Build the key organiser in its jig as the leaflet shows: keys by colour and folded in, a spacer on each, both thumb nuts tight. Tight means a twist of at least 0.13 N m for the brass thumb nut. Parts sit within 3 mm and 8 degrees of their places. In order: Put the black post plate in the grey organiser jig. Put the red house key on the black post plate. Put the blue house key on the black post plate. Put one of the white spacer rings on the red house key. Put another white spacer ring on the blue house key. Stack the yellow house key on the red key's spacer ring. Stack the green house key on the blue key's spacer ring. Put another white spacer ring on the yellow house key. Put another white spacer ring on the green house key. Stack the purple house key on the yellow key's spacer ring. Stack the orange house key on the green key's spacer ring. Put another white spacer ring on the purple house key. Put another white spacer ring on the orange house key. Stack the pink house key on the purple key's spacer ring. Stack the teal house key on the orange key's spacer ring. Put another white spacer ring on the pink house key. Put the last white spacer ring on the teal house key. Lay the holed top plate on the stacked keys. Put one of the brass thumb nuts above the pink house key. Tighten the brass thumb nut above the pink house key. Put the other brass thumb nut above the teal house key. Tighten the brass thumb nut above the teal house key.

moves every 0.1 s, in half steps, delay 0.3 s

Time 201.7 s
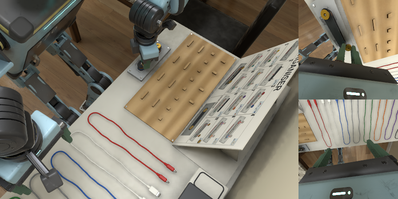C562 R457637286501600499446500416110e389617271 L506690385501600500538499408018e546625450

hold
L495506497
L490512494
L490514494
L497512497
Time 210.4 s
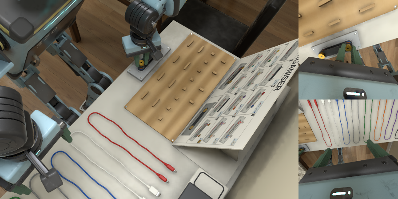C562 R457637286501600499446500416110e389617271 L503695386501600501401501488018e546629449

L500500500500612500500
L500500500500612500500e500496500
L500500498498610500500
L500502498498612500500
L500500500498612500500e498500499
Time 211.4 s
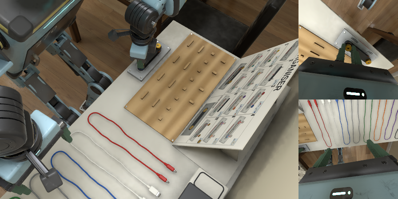C562 R457637286501600499445500416110e389616271 L503695386501600501541499591018e546629449

L500500500500612500504e500498498
L500500500498612500500
L500500500498604500510
L500500500500564500508
L500500498500522500500e499496496
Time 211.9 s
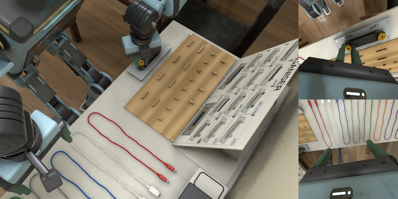C562 R457637286501600499446500416110e389617271 L503695386501600501600499509018e546629449

L500500498
hold
hold
hold
hold
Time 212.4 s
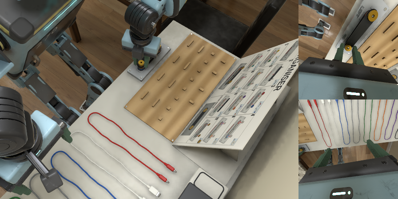C562 R457637286501600499445500416110e389617271 L503695386501600500595499470026e546629448

hold
L500500500500454500500
L500500500500406500500e500500502
L500500500500390500500
L500500500502388500500e500494498
L500500502502388500500
L500500500500388500500
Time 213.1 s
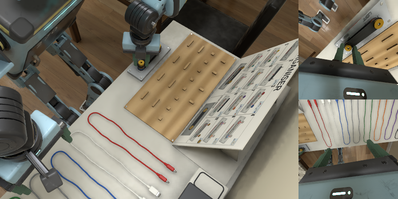C562 R457637286501600499446500416110e389617271 L503695386501600500599499515026e546629449

L500500500500388500500e500500500
L500500500502390500500
L500500500502388500500
L500500500500388500500e500498502
L500500500500388500500
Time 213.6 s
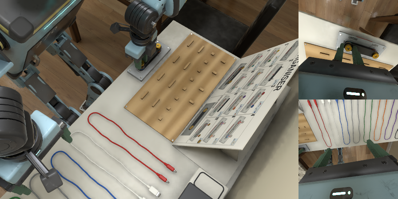C562 R457637286501600499446500416110e389617271 L503695386501600500536499593026e546629448

L500500500500388500500
L500500500500388502500e498498499
L500500500500388502500
L500500500502388500500
L500500500502390500500e499496496
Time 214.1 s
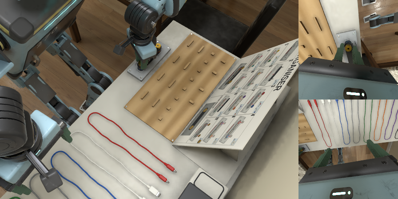C562 R457637286501600499445500416110e389617271 L503695386501600500445501583026e546629449

L500498500500390500500
L500500500500388500500
L500500500500388500500e500502498
L500500500500388500500
L498500500500388502500e501494504
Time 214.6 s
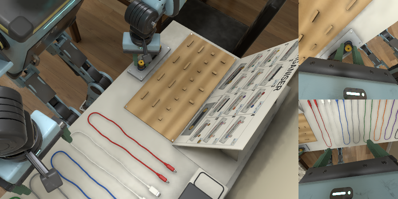C562 R457637286501600499446500416110e389617271 L503695386501600500402501482026e546629449

L500500500500388502500
L500500500502390500500
L500500500502390500500
L500500500500388500500e500498502
L500500500500396500500
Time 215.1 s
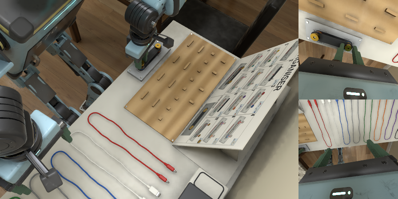C562 R457637286501600499446500416110e389617271 L503695386501600500467500405026e546628448

L500500500500436500500
L500500500500476500487
L500500500
hold
hold
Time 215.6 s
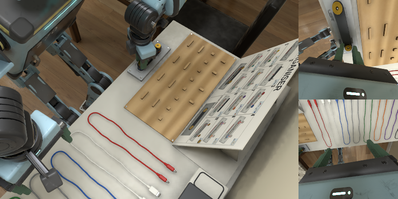C562 R457637286501600499446500416110e389617271 L503695386501600500546500411026e546629449

hold
L500500500500502500491
hold
hold
L500500500500546500500
L500500500498594500500e498498499
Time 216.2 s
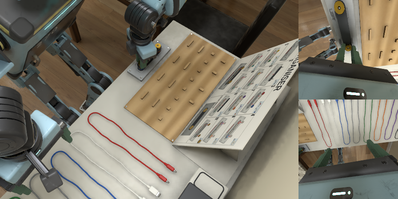C562 R457637286501600499446500416110e389617271 L503695386501600500546500411019e546629449

L500502500498610500500
L500502500498610500500
L500502500500612500500e500498498
L500502500500612500500
L500502500500612500500
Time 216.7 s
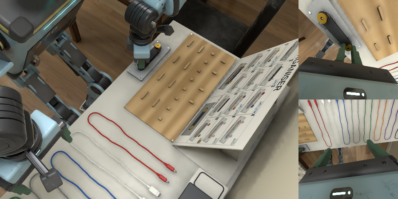C562 R457637286501600499446500416110e389617271 L503695386501600500482500402019e546629449

L500502500498612500500e500502502
L500502500498612500500
L500502500500612500500
L500502500500612500500e499500496
L500502500498610500500
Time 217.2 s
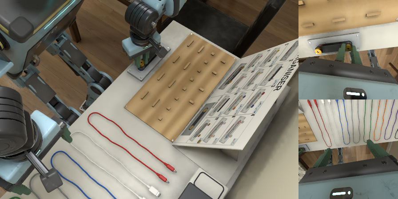C562 R457637286501600499446500416110e389617271 L503695386501600500406501467019e546629449

L500502500498612500500e500500502
L500502500498612500500
L500502500500612498500e499498496
L500502500500612498500
L500502500498610500500
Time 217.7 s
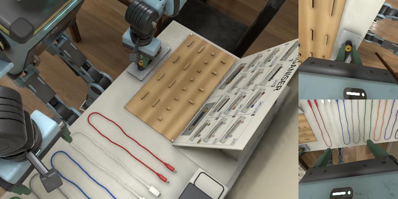C562 R457637286501600499446500416110e389617271 L503695386500600500425500566019e546629449

L500502500498610500500e498500499
L500502500498612500500
L500502500500612500500
L500502500500612500500e499498496
L500502500498612500500
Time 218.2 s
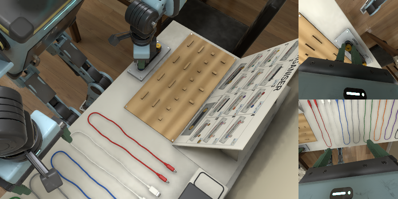C562 R457637286501600499446500416110e389616271 L503695386501600500521500598019e546629449

L500502500498612500500
L500502500498612500500e500502502
L500502500498612500500
L500502500500604500510
L500502500500564500507
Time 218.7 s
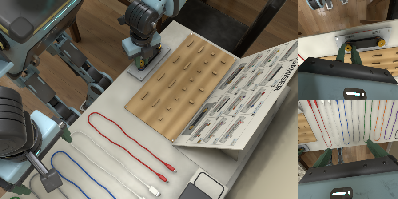C562 R457637286501600499446500416110e389617271 L503695386501600500595499530019e546629449

hold
hold
L500498500500500500500
hold
hold
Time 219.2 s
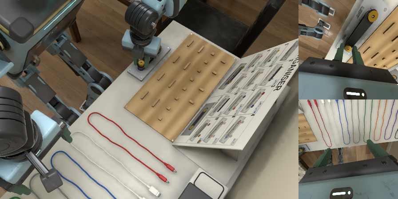C562 R457637286501600499446500416110e389617271 L503695386501600500595499470026e546630449

hold
L500500500500452500500e500492502
L500500500500406500500
L500500500500390500500
L500500500500388500500e500500500
L500500500502388500500
L498500500502390500500
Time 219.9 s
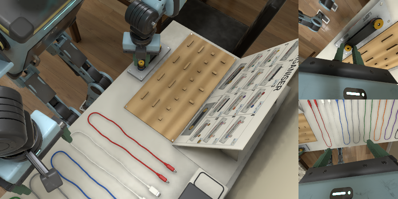C562 R457637286501600499446500416110e389617271 L503695386501600500599499515026e546629449

L500500500500388500500e500498502
L500500500500388500500
L500500500500388500500
L500500500500390502500e498498499
L500500500502388501500
